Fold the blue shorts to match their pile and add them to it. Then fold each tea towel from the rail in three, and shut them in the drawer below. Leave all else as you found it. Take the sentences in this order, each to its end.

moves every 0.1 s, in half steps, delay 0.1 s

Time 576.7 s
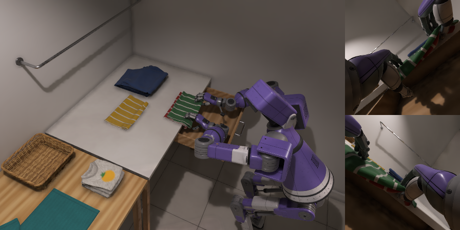C543 R558798599431564533436424515013t515533624i521560625m504561625r487559622e676768604 L545806560431564533552576460085t515503624i521403625m504403625r488402622e554767474

R502502498t500504500i500495500m500495500r500495500
R502502498t500505500i500493500m500495500r500495500
R502502498t500506500i500492499m500494500r500495500
Rt500507499m500493499r500494500
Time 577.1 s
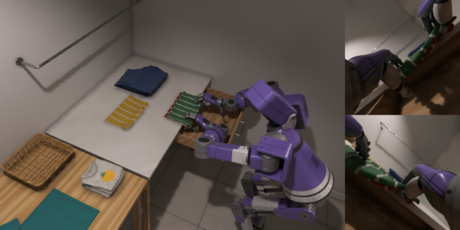C543 R558798599431564533437424515007t515535626i521557627m503556626r487553622e677768604 L545806560431564533552576460085t515503624i521403625m504403625r488402622e554767474

Rt500504499i500496498m501492499r500494500
Rt500507498i499494498m501496498
Rt501518495i499488496m501494497
Rt502531488i498481493m501491495
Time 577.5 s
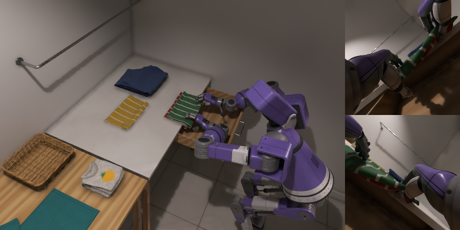C543 R558798599431564533437424514006t515534626i521556627m504554627r487549623e677768604 L545806560431564533552576460085t515503624i521403625m504403625r488402622e554767474

Rt504541480i498474488m501487493r502493496
Rt505541479i498473488r502492496
Rt505540479
Ri498472487m500487493r502493497
hold
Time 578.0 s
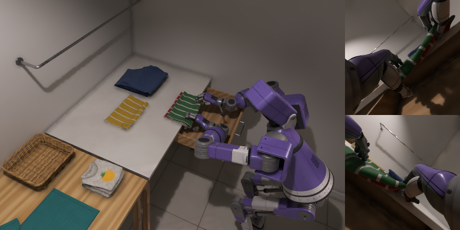C543 R558798599430563533437424514002t516538625i521556627m504554627r487549623e677768604 L545806560431564533552576460085t515503624i521403625m504403625r488402622e554767474

hold
Rm501487493
hold
Lt500501500
Rt504540479 L494498501
L490494502
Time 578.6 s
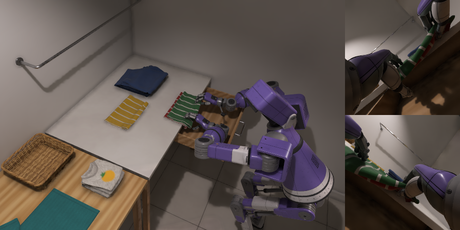C543 R558798599430563533437423514002t516538625i522556627m503554626r488549623e677768604 L545806560431564533552576460085t515503624i521403625m504403625r488402622e554767474

L487490504
L487490506
L485494508498498500500
L483496507i500499500m500499500r500499500
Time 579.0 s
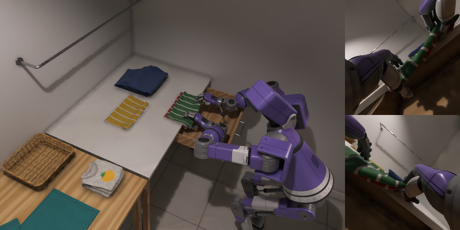C543 R558798599430563533437423514002t516538625i522556627m503554626r488549623e677768604 L543804561431564533552576460086t515504624i521403625m504403625r488402622e553766474

L480498509
L478498509
L482498509
L482498509t500501500
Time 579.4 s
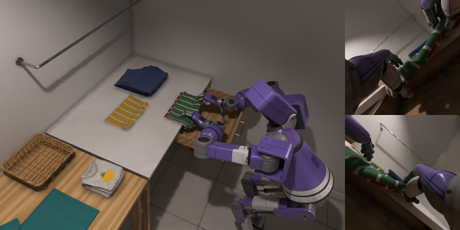C543 R558798599430563533437423514002t516538625i522556627m503554626r488549623e677768604 L539804562431565532552576460087t515504624i521402625m504402625r488401622e553765474

L480498509e498490502
L480498509t500498500i500503500m500502500r500501500
L489496506t500495501i500503501m500501500r500507500
L498494502t500498500i500502500m500501500r500501500
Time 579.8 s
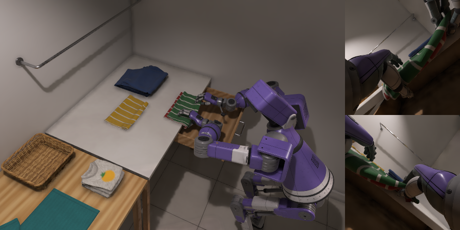C543 R558798599430563533437423514002t516538625i522556627m503554626r488549623e677768604 L535803564431564532552576460085t515503624i521404625m504403625r488402622e553764474

L502494498t500498500i500502500m500501500r500504500
L502494498t500488501i500507501m500504500r500504500
L504494499t500497500i500503500r500503500
L504494499t500497500i500504500m500505500r500504500
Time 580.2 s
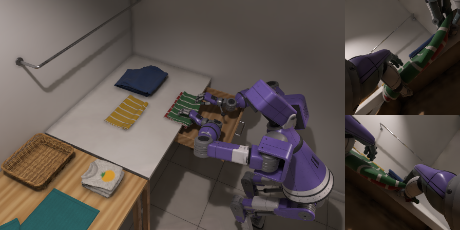C543 R558798599430563533437423514002t516538625i522556627m503554626r488549623e677768604 L535802564431564532552576460073t515496625i521409626m504406625r488408622e552763474

L502494500t499500499m500505500r500504500
L502494500t500498500i500504500m500505500r500505500
L504494499t500497500i500504500m500505500r500504500
L504494499t500496500i500504500m500505500r500505500
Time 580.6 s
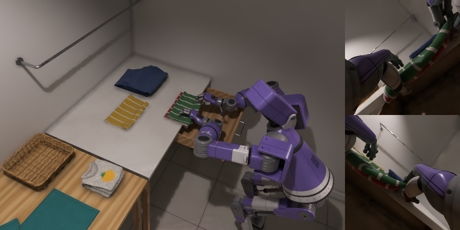C543 R558798599430563533437423514002t516538625i522556627m503554626r488549623e677768604 L536800564431565532552576460069t515495625i521412626m504411625r488412622e552763474

L502494498i500504500m500505500r500504500
L502496498t500497500i500504500m500505500r500505500
L504496499t500496500i500504500m500505500r500504500
Lt500496500i500505500m500505500r500505500
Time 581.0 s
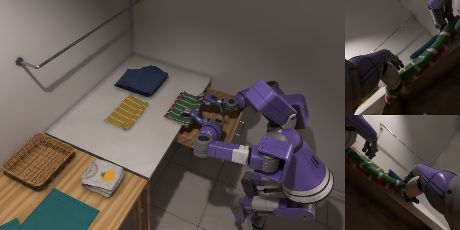C543 R558798599430563533437423514002t516538625i522556627m503554626r488549623e677768604 L537799563431565532552576460059t515491625i521417626m504417625r488418622e552762473

L504498501t500496500i500505500m500505500r500504500
L504498499t500495500i500505500m500505500r500505500
L504496499i500506500m500505500r500504500
L504496499t500495500i500506500m500505500r500505500
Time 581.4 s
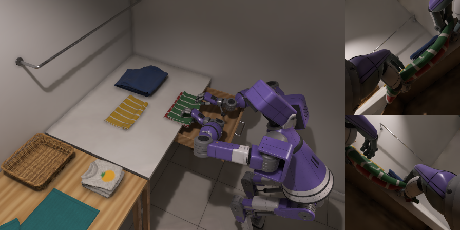C543 R558798599430563533437423514002t516538625i522556627m503554626r488549623e677768604 L538799563431565532552576460048t515486625i521423626m504424625r488423622e552762473

L504498499t500496500i500505500m500505500r500504500
L504498499t500495500m500503500
Lt500495500
Lt500495499i500504499m500502500r500504500
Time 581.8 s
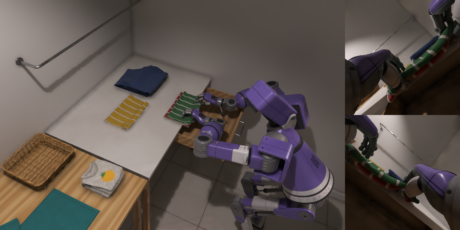C543 R558798599430563533437423514002t516538625i522556627m503554626r488549623e677768604 L539798563431564532552576460037t515481625i521429626m504429625r488429622e552762473

Lt500491498i500508498m500504499r500508500
Lt500499500i500499500m500499500r500499500
hold
hold
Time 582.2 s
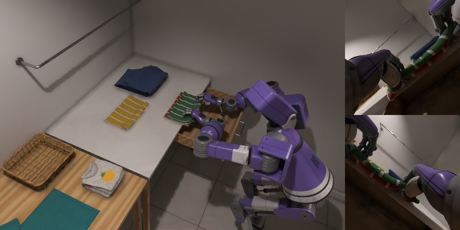C543 R558798599430563533437423514002t516538625i522556627m503554626r488549623e677768604 L539798563431564532552576460026t515474623i521434624m504432625r488434622e552762473

hold
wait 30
L502500500t500497500i500503500m500503500r500503500
L502500498t500494499m500501500r500506500
L504502499t500498500i500502500m500502500r500502500
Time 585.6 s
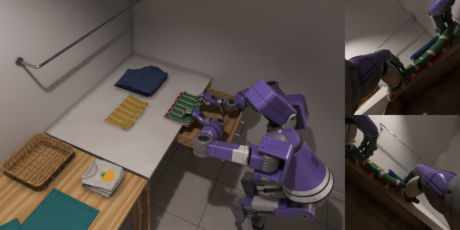C543 R558798599430563533437423514002t516538625i522556627m503554626r488549623e677768604 L539798562431564532552576460028t515474624i521432625m504431625r488432622e552762473

Lt500496500i500505500m500505500r500505500e500494500
L504502499502502500500i500505500
L504500499t500496500i500505500m500505500r500505500
L504504499t500496500i500505500m500505500r500504500
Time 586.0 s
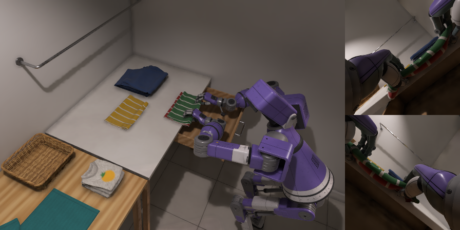C543 R558798599430563533437423514002t516538625i522556627m503554626r488549623e677768604 L540798562431564533552576461020t515471624i521436625m504435625r488436622e552761473

L504502501t500496500i500505500m500505500r500505500
L504502499t500496500i500505500m500505500r500504500
L502502498t500496500i500506500m500505500r500506500
L502502498t500496500i500506500m500505500r500506500
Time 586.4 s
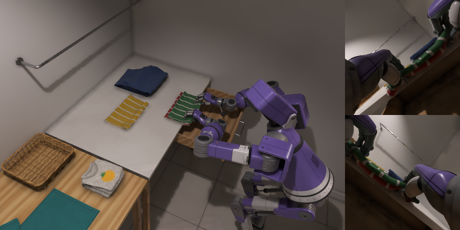C543 R558798599430563533437423514002t516538625i522556627m503554626r488549623e677768604 L541798562431564533551576460009t515466624i521442626m504442625r488442622e552762473

L502502498t500495500i500507500m500505500r500506500
Lt500494500i500508499m500506500r500506500
Lt500493499i500507498m500506499r500506499
Lt499496499i499504499m500507499r500505499
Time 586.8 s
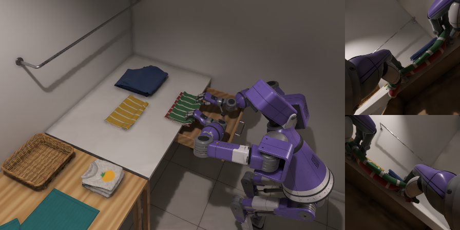C543 R558798599430563533437423514002t516538625i522556627m503554626r488549623e677768604 L541798561431564533551576461006t516467626i522446627m504446627r488449622e552762473

Lt500491498i499506498m500504498
Lt501476492i498515495m500507496
Lt503463484i498523490m501510494
Lt505458479i497527487m501513493
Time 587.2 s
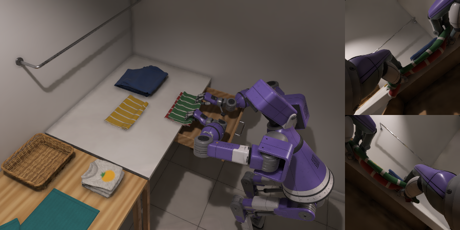C543 R558798599430563533437423514002t516538625i522556627m503554626r488549623e677768604 L541798561430564533551576461004t515465626i521446627m504447626r487450622e552762473

Lr501507497
L500508500
hold
hold
Lr502507497
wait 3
R504508499 L502508498499500496500
R509506497 L507506497
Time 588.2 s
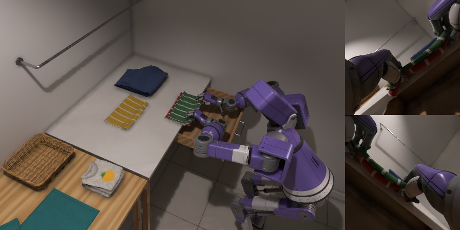C543 R558798599430563533437423514002t516538625i522556627m503554626r488549623e677768604 L541797562430563533551577461002t516464625i522446627m504447626r487451622e552762473

R513506496497500495500 L511504496497500495500
R517504495497500493500 L515504494495500493500
R520504491497500493500 L520504491
R520504491497500493500 L520504489497498493500
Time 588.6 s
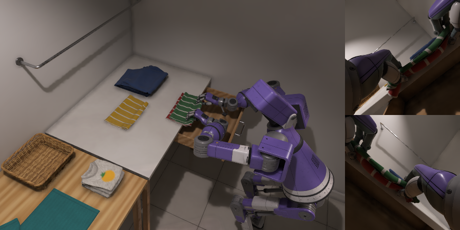C543 R561797598431565532436425515001t516538625i522556627m503553626r488549623e679767604 L543797561432565533552575459002t516464625i522446627m504447626r487451622e552762473

R520502491 L518504491497498493500e500498502
R520502491499500496500 L520502491499500494500e500498502
R522502491499500496500 L522502491499500496500e500500502
R520502491497500495500 L522504491499500496500e502502502
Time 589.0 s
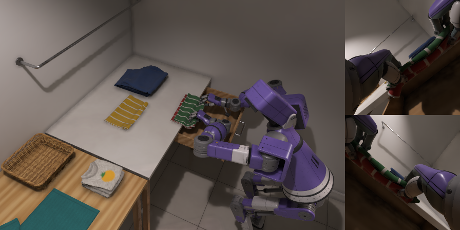C543 R565798596434568531433428516001t516538625i522556627m503553626r488549623e682765604 L548798558434569531556572458001t516463625i522446627m504448626r487453622e552762473

R520506491497500495500 L520506491499500496500
R518506491499500496500 L518506491497500495500
R515506492 L515506492
R511504496 L511504496
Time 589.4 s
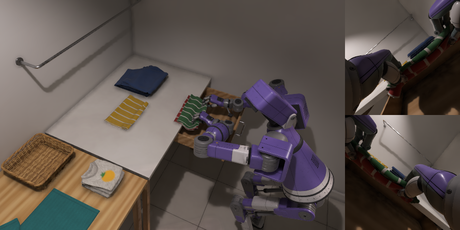C543 R570799594436571530431430517001t516538625i522555627m503553626r488549623e685764604 L552799556437571530558570457001t516463625i522446627m504448626r487453622e552763473

R506504499 L506504499
hold
hold
hold
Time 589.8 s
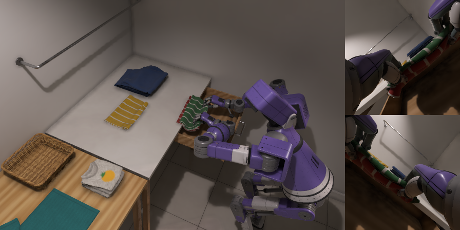C543 R571800593436571530430430517001t516538625i522555627m503553626r488549623e686764604 L554800556437571530558569457001t516463625i522446627m504448626r487453622e552763474

hold
hold
hold
hold
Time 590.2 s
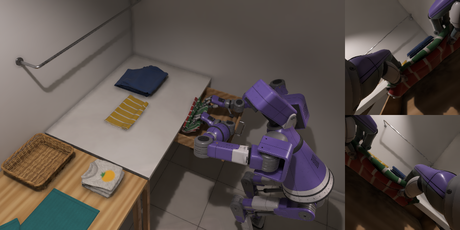C543 R571800593436571530430430517001t516538625i522555627m503553626r488549623e686764604 L554800556437571530558569457001t516463625i522446627m504448626r487453622e552763474

hold
hold
hold
hold
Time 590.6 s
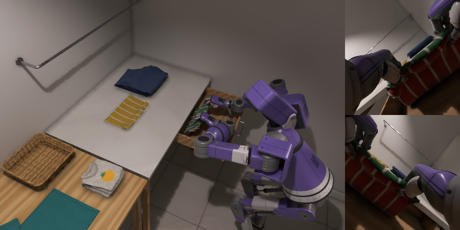C543 R571800593436571530430430517001t516538625i522555627m503553626r488549623e686764604 L554800556437571530558569457001t516463625i522446627m504448626r487453622e552763474

hold
hold
hold
R502502498498500498500 L502502498500500498500
R503504496 L505504497
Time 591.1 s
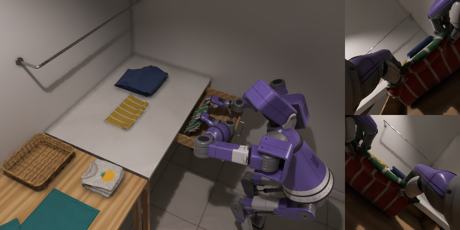C543 R571800593436571530430430517001t516538625i522555627m503553626r488549623e686764604 L554800556437572530558569457001t516463625i522446627m504448626r487453622e552763474

R507508497499500496500 L507508497498500498500
R509510495499500496500 L509510495497500495500
R511512496497500495500 L511512496497500493500
R511514494497500493500 L511514494497498493500
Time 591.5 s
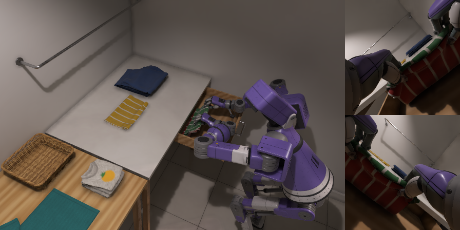C543 R573802592439574529428433518001t516538625i522555627m503553626r488549623e687764603 L556802555439574529560566456001t516463625i522446627m504448626r487453622e553765473

R513518492495500491500 L513518494497498493500
R515518492495500491500e502492502 L515518492497500493500e502506502
R515518492497500493500 L515518492497500493500e502504502
R515518494497500493500 L513518492497500493500
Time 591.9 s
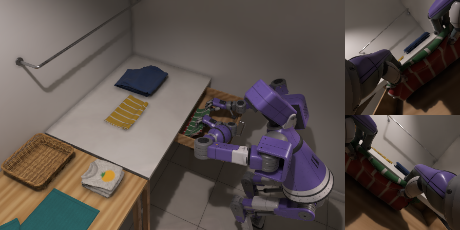C543 R576806591443577527425437520001t516538625i522555627m503553626r488549623e688763604 L558805553442577527563563455001t516463625i522446627m504448626r487453622e553766474

R515520492495500491500 L515520492497500491500
R515520492495500491500 L515520492495500491500
R513518492495500491500 L513518494495500491500
R515518494495500491500 L515520494495500491500
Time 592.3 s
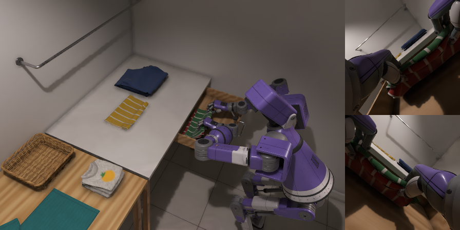C543 R579810589447581524421442522001t516538625i522555627m503553626r488549623e689762603 L562810552447581525567558453001t516463625i522446627m504448626r487453622e554769474

R515518494497500491500 L515520494495500491500
R513520494497500491500 L515518492497500491500
R513520492495500491500 L515518492497500491500
R515518492495500491500 L513518492495500491500e502506500
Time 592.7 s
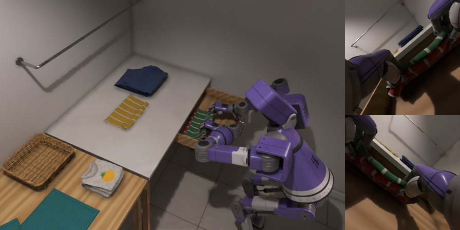C543 R583815587453586522417449523001t516538626i522555627m503553626r488549623e690762603 L565814550453585522571552452001t516463625i522446627m504448626r487453622e555772473

R517518493496500489500 L515518494495500491500e502504502
R515518492496500489500 L515518492496500489500
R513516494496502489500 L515516492496500489500
R513514494496502489500 L513516494494500489500
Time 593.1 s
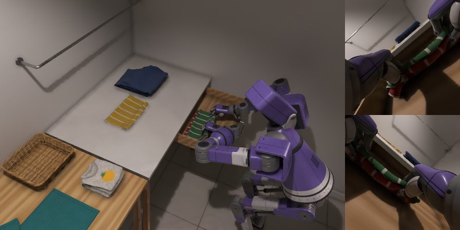C543 R586818586459589519414455525001t516538626i522555627m503553626r488548622e691762603 L568818549458589520574546450001t516463625i522446627m504448626r487453622e555773473

R511512496495500491500 L511514496495500491500
R511510496497500493500 L509510495497500493500
R509508497497500495500 L507508495497500495500t504460479i496527487
R507508497m502488494 L507508497499500496500
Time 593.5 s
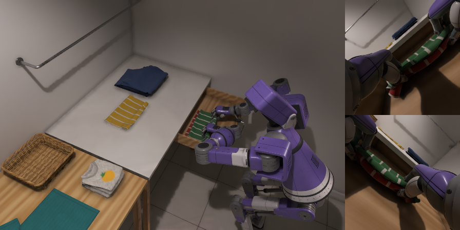C543 R589821585464592517412461527001t516538626i522555627m503553626r488548622e691761603 L571820547464592517576540449001t516464625i522447627m504448626r487453622e555775472

R502504498498500498500
hold
hold
R500502500
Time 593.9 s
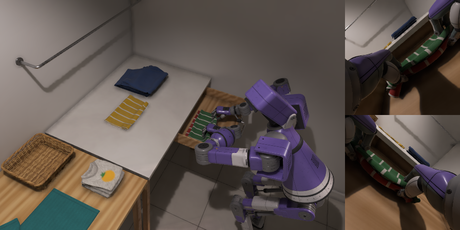C543 R589821584465592516412462527001t516538626i522555627m503553626r488548622e692761603 L571821547465592517577539449001t516464625i522447627m504448626r487453622e556775472

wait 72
R500500500500500498500t503537481i497476489m502490494r500496497 L500502498498500498500t503463482i497523489m501510494r501503498
Rt501523491i498485494m501494497r500500498 Lt501476491i498514494m500505497r500499499
R500498500498500498500t499503497i499501498m501504499r500508500 L500502500498500498500t499496498i499498499m500495499r500492500
R502498500498500498500t499503499i499499499m500501500r500505500 L500500500498498498500t499496499i500500499m500498500r500494500
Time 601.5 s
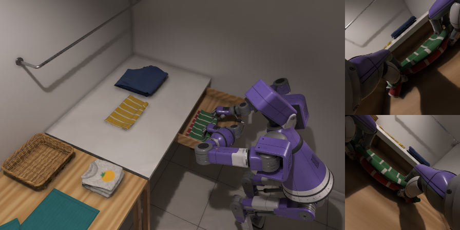C543 R589821584466593516411462527002t516537626i521555627m504553626r487550622e691761603 L572821547465592517577538448002t516464625i522446627m504447626r487451621e555775472

Rt499497499i500504498m500506500r500510500 L500500500498498498500t499502499i499495498m500493500r501490500
R500498500500500498500t499498500i500502499m500503500r500505500 L500498500498500498500t499501499i500498498m500497500r500495500
R500496498498500498500t499493499i500508498m500509499r500508500 Lt499506499i499493498m500492500r500492500
R500496498498500498500t499498500i500502500m500502500r500502500 L500498500498500498500t499503500i500497500m500498500r500497500
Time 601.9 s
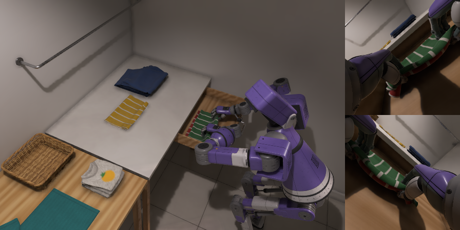C543 R589821584467593516411464527009t515535625i521559625m504559625r487559622e691761603 L572821547467593515578536448008t515464624i521442625m504441625r488442621e556775472

Rt500494499i500506500m500506500r500506500 L502498498t500507500i500494501m500494500r500493500
R502498500500500498500t500497500i500503501m500503500r500504500 L502498498498500498500t500504500i500497501m500497500r500496500
Rt500493500i500507500m500507500r500508500 L500498500t500507500i500493501m500493500r500493500
R502498500498498498500t500497500i500502500m500502500r500503500 L500498500498500498500t500502500i500498500m500498500r500498500
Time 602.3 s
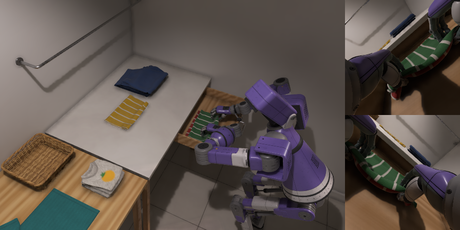C543 R590820584468594515410465527021t515529624i521565625m504565625r487565622e692760603 L572820547468594514578534448021t515471624i521435625m504435625r488435621e555775472

R502498500t500493500i500506500m500506500r500506500 Lt500506500i500494500m500494500r500494500
R502498498499500496500t500497500i500502500m500502500r500502500 L502498498499500496500t500502500i500498500m500498500r500498500
R502498498t500493500i500507500m500507500r500506500 L504498499t500507500i500493500m500493500r500493500
R502498498498500498500t500498500i500502500m500502500r500502500 L504498499t500502500i500498500m500498500r500498500
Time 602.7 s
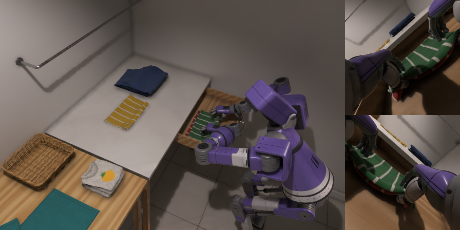C543 R590820584471595514409468527034t515523624i521571625m504571625r487572622e692760603 L573820546470595513579532448033t515477624i521429625m504429625r487429621e555775472

R504498499498500498500t500494500i500507500m500506500r500506500 L504498499498500498500t500507500i500494500m500494500r500493500
R504498499t500498500i500502500m500502500r500502500 L504498499499500496500t500502500i500498500m500498500r500498500
R504498499498500498500t500493500i500506500m500507500r500507500 L504498499t500507500i500493500m500493500r500493500e498492502
R502498498499500496500t500498500i500502500m500502500r500502500 L504498499498500498500t500502500i500498500m500498500r500499500
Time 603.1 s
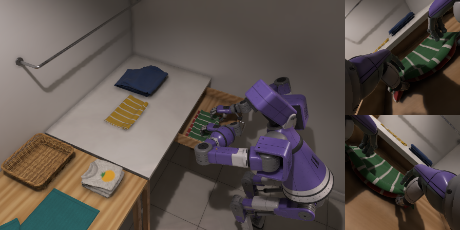C543 R591819584472595513409469527044t515517624i521576625m504577625r487577622e692759603 L573820546472595512580530447044t515482624i521424625m504423626r487423621e555774472

R502498498t500493500i500506500m500506500r500507500 L504498499498500498500t500507500i500494500m500494500r500494500
R502498498498500498500t500498500i500502500m500502500r500502500 L502498498498500498500t500502500i500498500m500499500r500498500
R504498499498500498500t500493500i500507500m500507500r500506500 L503498496498500498500t500507500i500493500m500494500r500493500
R505498497498500498500t500498500i500502500m500502500r500501500 L502498498499500496500t501502500i500498500m500498500r500498500
